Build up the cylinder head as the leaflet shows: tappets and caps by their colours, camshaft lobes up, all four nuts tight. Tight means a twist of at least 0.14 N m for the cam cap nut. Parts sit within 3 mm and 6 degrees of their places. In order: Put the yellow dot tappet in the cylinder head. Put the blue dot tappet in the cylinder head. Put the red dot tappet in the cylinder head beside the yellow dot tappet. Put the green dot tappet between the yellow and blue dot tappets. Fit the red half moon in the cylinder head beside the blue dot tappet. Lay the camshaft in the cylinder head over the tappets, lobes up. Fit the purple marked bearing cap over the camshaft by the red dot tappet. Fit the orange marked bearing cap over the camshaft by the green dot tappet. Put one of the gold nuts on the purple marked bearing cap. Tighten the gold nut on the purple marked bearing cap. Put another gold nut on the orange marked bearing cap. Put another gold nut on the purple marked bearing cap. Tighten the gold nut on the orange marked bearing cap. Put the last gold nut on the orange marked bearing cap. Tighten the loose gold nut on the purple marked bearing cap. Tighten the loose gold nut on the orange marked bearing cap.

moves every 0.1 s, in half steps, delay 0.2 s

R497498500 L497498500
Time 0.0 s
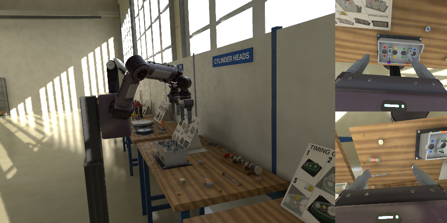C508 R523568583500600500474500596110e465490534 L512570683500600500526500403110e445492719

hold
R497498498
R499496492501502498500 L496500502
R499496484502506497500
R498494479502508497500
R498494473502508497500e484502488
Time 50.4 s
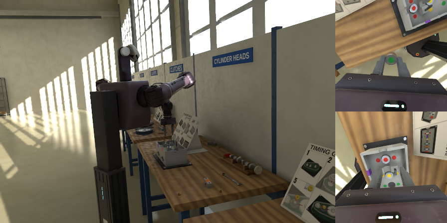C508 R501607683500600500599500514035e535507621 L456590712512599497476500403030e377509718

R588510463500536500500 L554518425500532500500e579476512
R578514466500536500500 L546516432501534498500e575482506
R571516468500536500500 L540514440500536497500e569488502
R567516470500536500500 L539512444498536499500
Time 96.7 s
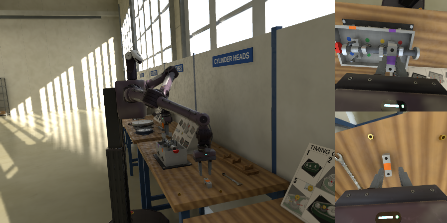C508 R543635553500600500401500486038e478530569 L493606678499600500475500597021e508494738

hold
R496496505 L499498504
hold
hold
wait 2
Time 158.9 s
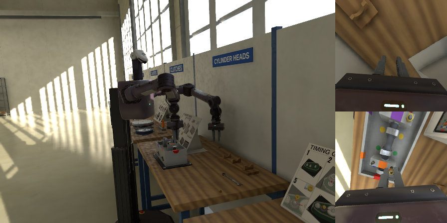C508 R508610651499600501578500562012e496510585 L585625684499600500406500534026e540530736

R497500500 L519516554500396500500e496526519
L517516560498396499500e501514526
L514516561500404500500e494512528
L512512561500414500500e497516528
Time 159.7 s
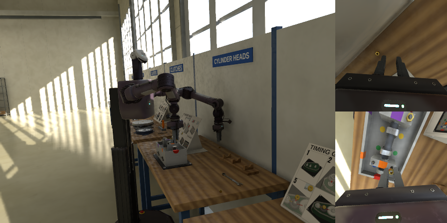C508 R508610651499600501578500562012e496510585 L594632708500600500455500411026e538537749

L504524541500458500500
L500522523500472500500
L500512507500486500500
L499504504
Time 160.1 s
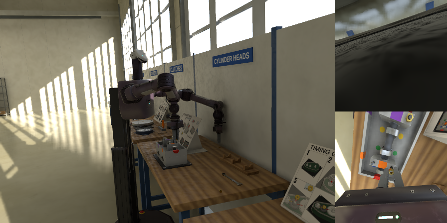C508 R508610651499600501578500562012e496510585 L596638720500600500494500400026e536542754

hold
hold
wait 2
R503500500
hold
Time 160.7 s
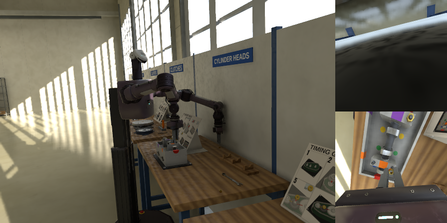C508 R508610650499600501578500562012e496510585 L596639720500600500496500400026e536542754

hold
hold
L501516498
L502532497
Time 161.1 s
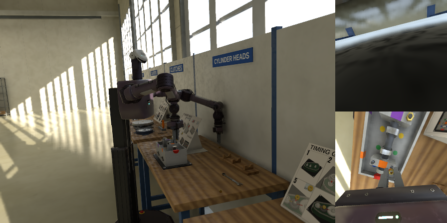C508 R508610650499600501578500562012e496510585 L596639720500600500496500400026e536542753

L500538497500502500500
L502498501500500500500
hold
hold
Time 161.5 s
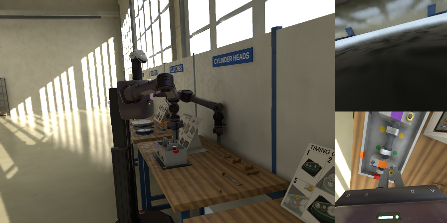C508 R508610650499600501578500562012e496510585 L596641720500600500496500400026e536544752

hold
hold
L504518498498500486500
L506536495496500475500
L500536497499502482500
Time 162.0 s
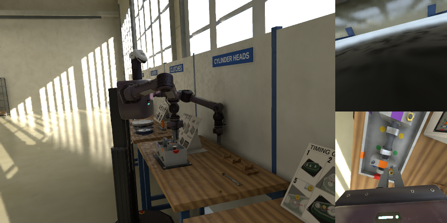C508 R509610650499600501578500562012e496510585 L597643720504600500496500400026e535544754

L496522499499502492474
L494510498500500497500
L494504498
hold
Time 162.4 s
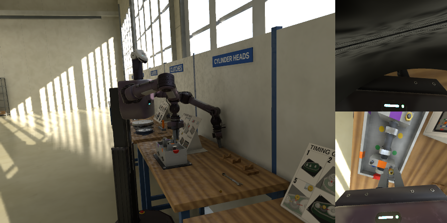C508 R509610651499600501578500562012e497510585 L597649720512599499495500400026e534547758

hold
L498498499
hold
hold
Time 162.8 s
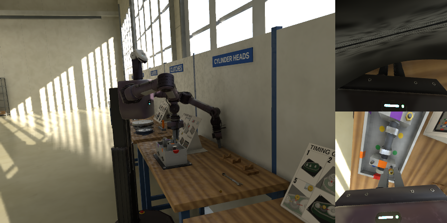C508 R509610651499600501578500562012e496510585 L597649719512599499495500400012e534548758

hold
hold
hold
L494496498
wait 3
R497500500
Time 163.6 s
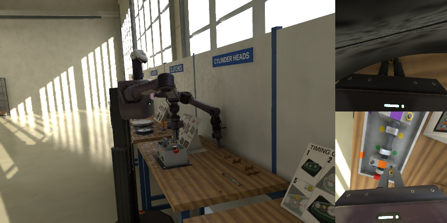C508 R509610651499600501578500562012e496510585 L597649719512599499495500400012e533547758

R497504500
R497506500
R497506500
R497506500
R497506500
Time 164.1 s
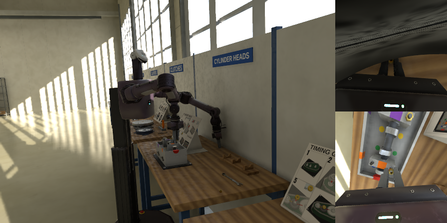C508 R509612651499600501578500562012e497511585 L597649719512599499495500400012e533547758

R498506499
R497508498
R497510500
R497508500 L498498499
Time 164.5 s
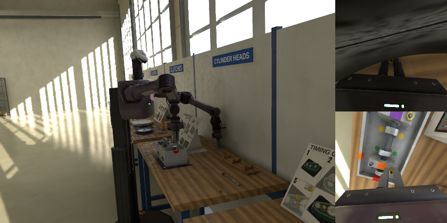C508 R509613651499600501578500562012e497511585 L597649719512599499495500400012e533547758

R497504500
hold
hold
R497502500500544500500
R497502500500586500500
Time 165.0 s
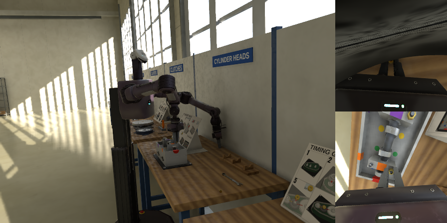C508 R508614651499600500578500562012e498512586 L597649719512599499495500400012e534547758

R497502500501600498500
R497502500501602498500
R497502500500604500500e499516494
R497502500500604500500e502500501
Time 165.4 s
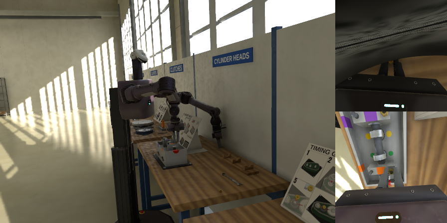C508 R509614651500600501599500516012e497516584 L597649719512599499495500400012e534548758

R497502500500602500500e502492504
R497502500500602500500
R497502500500602500500
R497502500501602498500e502496504
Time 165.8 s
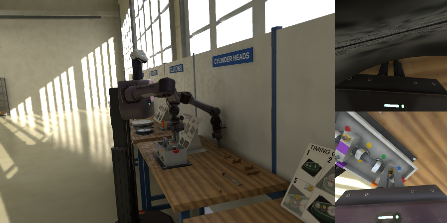C508 R509614651500600500575500434012e497517584 L597649719512599499495500400012e534548758

R497502500501602498500
R496502502500602500500e501506498
R496502502500602500500e502498501
R496500502500602500500e502492501
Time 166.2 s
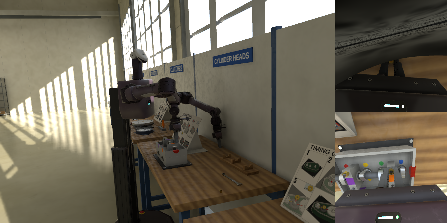C508 R509614651501600500508500400012e498517584 L597649719512599499495500400012e534548758

R496500502500602500500
R496502502501602498500e502508501
R496502502501602498500e502494504
R496502502502602501500e500496500
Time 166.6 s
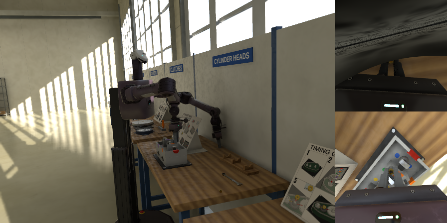C508 R509614650500600499436500423012e498517585 L597649719512599499495500400012e534547758

R496502502502602501500
R498502503501602498500e502504501
R498502503501602498500e502494504
R498502503503602500500
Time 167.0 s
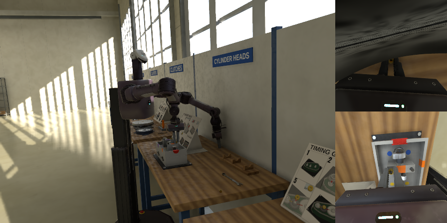C508 R509614650500600499400500491012e498516585 L597649719512599499495500400012e534547758

R498500503503602500500e496514492
R498500503500602500500e502496501
R498500503500602500500e502494501
R498500503501594498510
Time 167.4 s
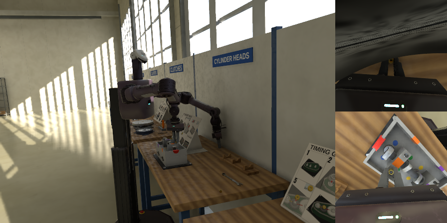C508 R508615650500600499423500563012e498517585 L597649719512599499495500400012e534548758

R499500502501560498508
hold
hold
hold
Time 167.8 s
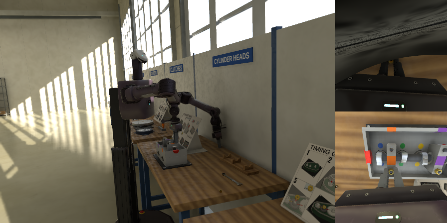C508 R508615650499600499467501595012e498518584 L597649719512599499495500400012e534548758

R497500500
R497500500500492500500
R496500499500456500500e502490504
R497498498500418500500
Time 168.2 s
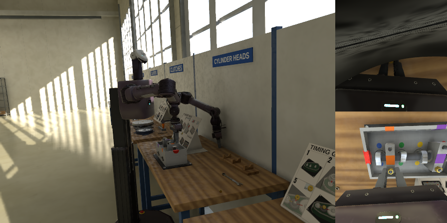C508 R509615651500600499467500594020e498518585 L597649719512599499495500400012e534548758

R498498499500398500500e501478506
R498500499500396500500
R498498499500396500500
R497498500500396500500e501478508
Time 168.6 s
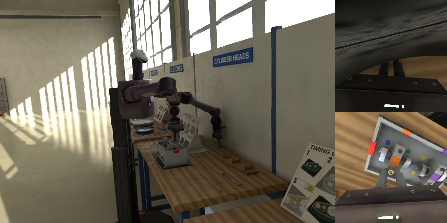C508 R509615651500600499418500557020e498514586 L597649719512599499495500400012e534548758

R497498500500394500500
R498498499500396500500
R498500499500396500500e500478510
R497500498500396500500
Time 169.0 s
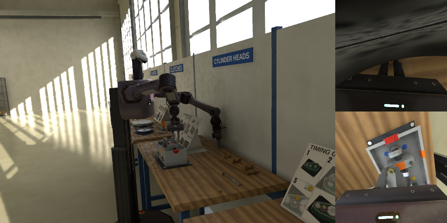C508 R509615651500600500402500481020e498509588 L597649719512599499495500400012e534547758

R496498499500396500500
R497498500500396500500e500478513
R497500500500394500500
R497500500500394500500
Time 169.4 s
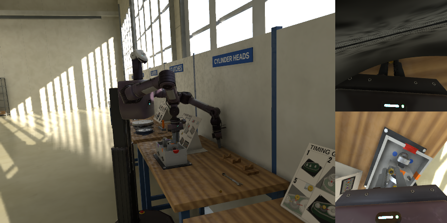C508 R509615651500600500437500422020e498506589 L597649719512599499495500400012e534548758

R498498499500396500500e499476514
R498498499500396500500
R498498499500396500500
R496500499500396500500e498476513
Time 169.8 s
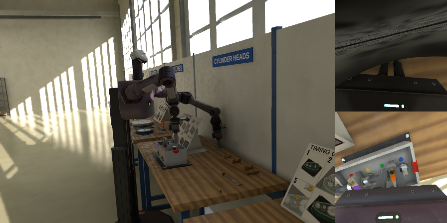C508 R509615651500600500513500401020e498500593 L597649719512599499495500400012e534548758

R497500498500396500500
R498498499500396500500
R497498500502396501500e497476520
R498498499502396501500
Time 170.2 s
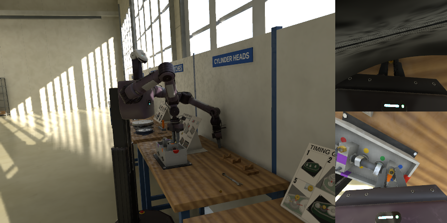C508 R509615651500600500586500448020e498494598 L597649719512599499495500400012e534548758

R498498499500396500500
R497500500500396500500e501496506
R498500499500396500500
R497500498500402500480
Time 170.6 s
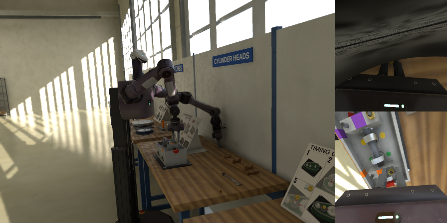C508 R509615651500600500599500515020e497490601 L597649719512599499495500400012e534547758

R497498498500436500500
R497498500500474500500
hold
hold
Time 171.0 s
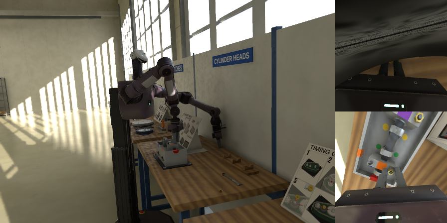C508 R509615651499600500568500573020e497488604 L597649719512599499495500400012e534548758

hold
hold
hold
R500500500501542498500
R500500500501586498500
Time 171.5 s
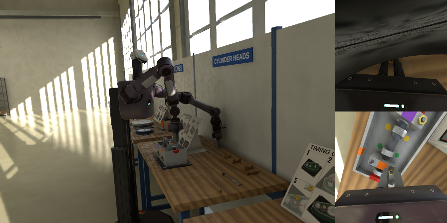C508 R508615651499600500566501575012e497488604 L597649719512599499495500400012e534548758

R500500500501602498500
R498500499501604498500
R498500499501604498500
R498500499501602498500e501520478
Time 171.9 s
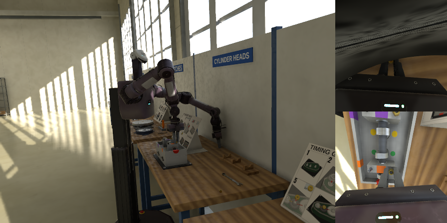C508 R508615651499600500594501533012e497492600 L597649719512599499495500400012e534548758

R497500500501602498500
R497500500500602500500
R497500500500602500500
R497500500500602500500
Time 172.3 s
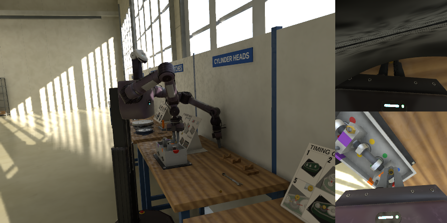C508 R509615651500600500590500457012e498497595 L597649719512599499495500400012e534547758

R497500500501602498500e501522486
R497500500501602498500
R496500502500602500500
R496500502500602500500e503522490
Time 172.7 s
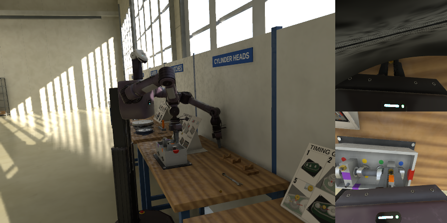C508 R509615651501600500524500403012e498503591 L597649719512599499495500400012e534547758

R496500502503602500500
R496500502501602498500
R496500502500600500500e502522494
R496500502502600501500
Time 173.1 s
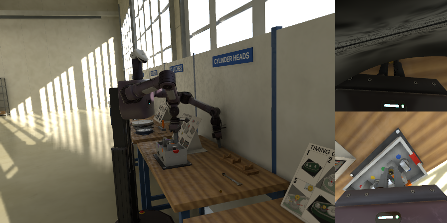C508 R509615650501600500457500410012e498507589 L597649719512599499495500400012e534547758

R496500502503602500500e497520490
R496500502501602498500
R498500503500602500500
R498500503502602501500e499520492
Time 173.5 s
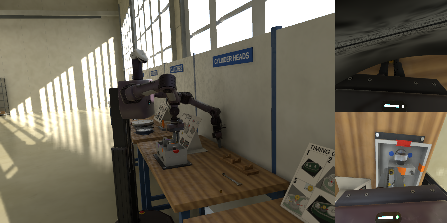C508 R509615650500600499406500466012e498511587 L597649719512599499495500400012e534547758

R498500503503602500500
R498500503501602498500
R498500503501602498500e500518497
R498500503501594498510
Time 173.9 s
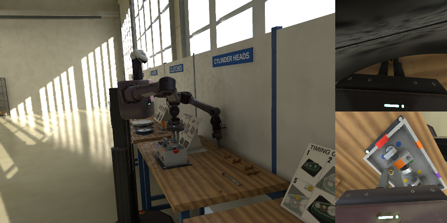C508 R508615650500600499414500551012e498517585 L597649719512599499495500400012e534548758

R498500503501558498508
R499500502502520501500
hold
R497498500500492500500
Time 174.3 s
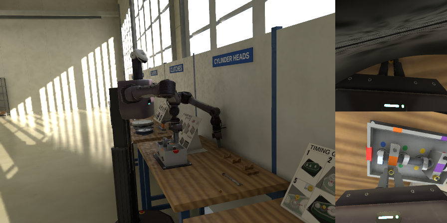C508 R508615651500600500452500588019e498519584 L597649719512599499495500400012e534547758

R497498500501454498500
R498498499501416498500
R497500498500400500500e503478510
R496500499498396499500
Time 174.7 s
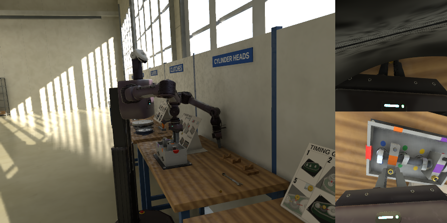C508 R509615651500600500434500575020e498518584 L597649719512599499495500400012e533547758

R497498500498394499500
R500498500500394500500
R498498499500396500500e500478507
R498498499500396500500
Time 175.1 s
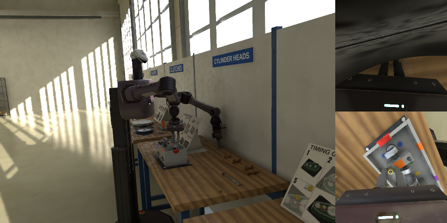C508 R508615651500600499400500505020e498514586 L597649719512599499495500400012e534547758

R497498498500396500500
R498500499500396500500e501480508
R497500500500396500500
R497498500500396500500
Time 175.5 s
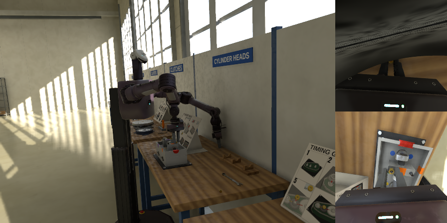C508 R509615651500600500427500432020e498509588 L597649719512599499495500400012e534547758

R496498499500396500500e499476512
R498498499500396500500
R498500499500396500500
R497500500500396500500e500480513
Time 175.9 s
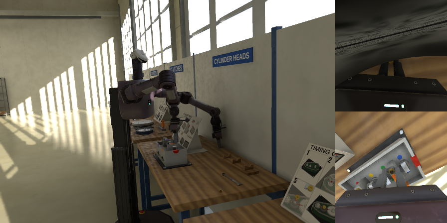C508 R509615651500600500497500400020e498504591 L597649719512599499495500400012e534548758

R497498498500396500500
R497498498500394500500e498476516
R497498500500394500500
R497498500500396500500
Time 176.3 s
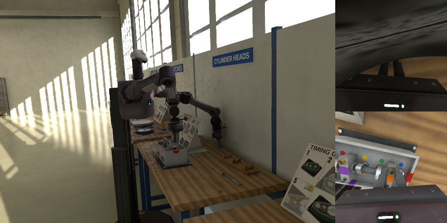C508 R509615651500600500562500422020e498500593 L597649719512599499495500400012e534547758

R497500500502396501500e498478516
R497500498500396500500
R498498499500396500500
R498498499500396500500
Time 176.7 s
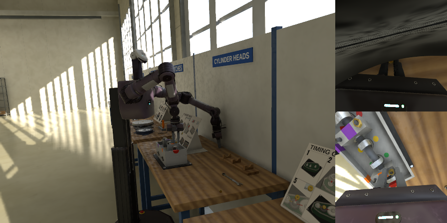C508 R509615651500600500600500501020e498493598 L597649719512599499495500400012e534547758

R498500499500396500500e498476523
R497500498500402500480
R498498499500436500500
R497498500500474500500
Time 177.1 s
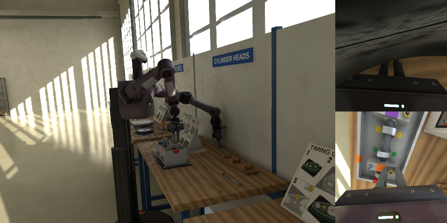C508 R509615651500600500576500565020e497490602 L597649719512599499495500400012e534548758

hold
hold
hold
hold
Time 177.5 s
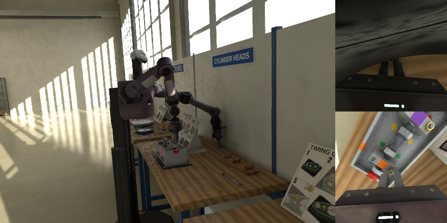C508 R508615651499600500553500585012e497488604 L597649719512599499495500400012e534548758

hold
R500500500501544498500
R500500500501590498500
R500500500501606498500e502522477
R500500500501606498500
